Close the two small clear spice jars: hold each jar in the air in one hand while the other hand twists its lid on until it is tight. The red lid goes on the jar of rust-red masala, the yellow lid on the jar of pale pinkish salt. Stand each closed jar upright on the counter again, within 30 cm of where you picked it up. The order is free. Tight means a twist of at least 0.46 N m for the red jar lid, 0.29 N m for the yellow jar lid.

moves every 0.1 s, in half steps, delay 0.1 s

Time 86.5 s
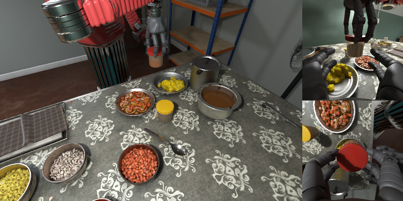C545 R501585415500600500463500593059t519462646i518537646m482537646r482462646e440532360 L505594441496500400400500504084t518550646i518450646m482450647r482550646e471619569

R453528388i503452479m502451478r503549479 L501496540
R453530388i503452479m503451478r503549479e402506477 L500496528
R452530386498498501500i503452479m503451478r503549479 Le493500509
R453526389500496500500i503452479m503451478r503549479
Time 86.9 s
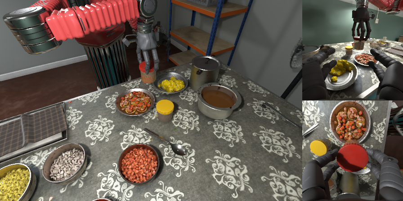C545 R491591392500600500462500592059t519462646i518537646m482537646r482462646e419535353 L506594450496500400400500504084t518550646i518450646m482450647r482550646e470618578

R453528388500496500500i503452479m503451478r503549479
R452532386i503452479m503451478r503549479 L498500501
R453530388498498501500i503452479m503451478r503549479
R453530388498496501500i503452479m503451478r503549479
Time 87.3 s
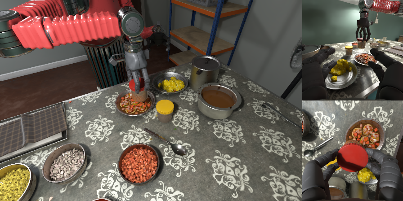C545 R482598369500600501460500591059t519462646i518537646m482537646r482462646e401537352 L506594450496500400400500504084t518550646i518450646m482450647r482550646e470618578

R455534393i503452479m503451478r503549479
R459538402i503452479m503451478r503549479
R464544415500498500500i503452479m503451478r503549479
R471544434i503452479m503451478r503549479
